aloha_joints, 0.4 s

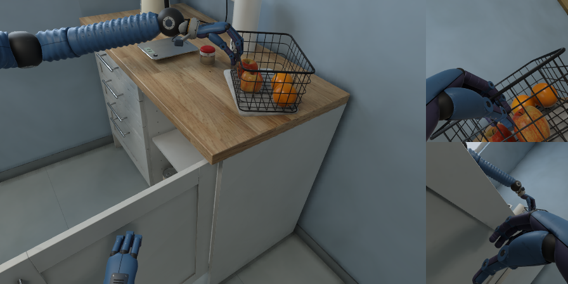R joints 48 15 -68 80 124 -44 -76, 631 252 246, -17 66 -73, -7 73 68, 56, tips 15 6 144, 23 77 142, 6 76 142, -10 77 138. L joints 22 66 -1 78 78 -26 -6, 802 844 519, 68 -6 -73, -73 -20 -66, 4, tips 14 -26 144, 23 -47 141, 6 -45 141, -11 -44 138. Torso joints 385. Camera 863 -65 940, -10 75 -66, 98 17 5
[0.382, 1.143, -0.015, 1.353, 1.368, -0.449, -0.103, 0.04, 0.014, -0.026, 0.144, 0.023, -0.047, 0.141, 0.006, -0.045, 0.141, -0.011, -0.044, 0.138, 0.846, 0.260, -1.188, 1.393, 2.170, -0.773, -1.334, 0.48, 0.015, 0.006, 0.144, 0.023, 0.077, 0.142, 0.006, 0.076, 0.142, -0.010, 0.077, 0.138, 0.385]

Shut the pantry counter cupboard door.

[0.384, 1.141, -0.015, 1.349, 1.389, -0.449, -0.128, 0.00, 0.014, -0.027, 0.144, 0.023, -0.047, 0.141, 0.006, -0.045, 0.141, -0.011, -0.044, 0.138, 0.849, 0.241, -1.192, 1.380, 2.171, -0.801, -1.340, 0.48, 0.014, 0.006, 0.143, 0.023, 0.077, 0.142, 0.006, 0.076, 0.142, -0.010, 0.078, 0.138, 0.385]
